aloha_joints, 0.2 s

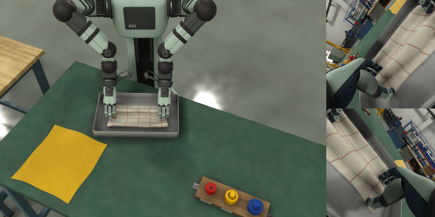R joints 124 16 42 117 46 24 4, 505 -111 17, 2 0 -100, 100 -2 2, 61, tips 12 3 104, 17 74 105, 4 80 104, -11 74 102. L joints 124 15 41 115 43 22 1, 510 102 17, 2 0 -100, -100 3 -2, 60, tips 13 -6 104, 17 -75 105, 4 -82 104, -11 -74 102. Torso joints 653. Base. Camera 1441 100 1159, -64 1 -77, 1 100 0
[2.173, 0.260, 0.716, 2.010, 0.749, 0.389, 0.011, 0.75, 0.013, -0.006, 0.104, 0.017, -0.075, 0.105, 0.004, -0.082, 0.104, -0.011, -0.074, 0.102, 2.169, 0.272, 0.731, 2.037, 0.808, 0.413, 0.078, 0.76, 0.012, 0.003, 0.104, 0.017, 0.074, 0.105, 0.004, 0.080, 0.104, -0.011, 0.074, 0.102, 0.653, 0.000, 0.000, 0.000]

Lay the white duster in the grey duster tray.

[2.166, 0.259, 0.714, 2.006, 0.744, 0.393, 0.006, 0.19, 0.015, -0.039, 0.098, 0.017, -0.055, 0.104, 0.003, -0.067, 0.104, -0.011, -0.072, 0.103, 2.164, 0.271, 0.730, 2.032, 0.805, 0.416, 0.075, 0.21, 0.014, 0.037, 0.099, 0.017, 0.055, 0.103, 0.004, 0.068, 0.104, -0.011, 0.071, 0.102, 0.652, 0.000, 0.000, 0.000]
